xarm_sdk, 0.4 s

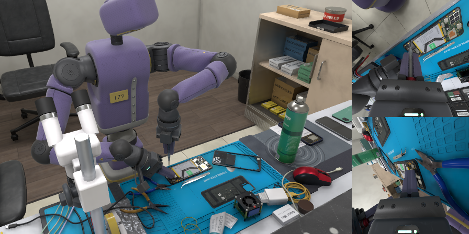R 355 34 22, 31 74 -60, -23 -56 -80, 0. L 314 53 82, 0 0 -100, 69 73 0, 8. Camera 967 -290 666, -74 41 -53, 49 87 1
right.set_servo_cartesian([354.9, 34.4, 21.6, -127.1, -0.1, -22.5])
right.set_gripper_position(0)
left.set_servo_cartesian([313.6, 52.6, 82.3, -179.9, -0.3, 136.7])
left.set_gripper_position(95)

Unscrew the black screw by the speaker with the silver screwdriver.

right.set_servo_cartesian([354.8, 34.6, 20.8, -127.2, 0.0, -22.5])
left.set_servo_cartesian([313.1, 53.4, 77.7, -179.9, -0.3, 136.0])
left.set_gripper_position(0)
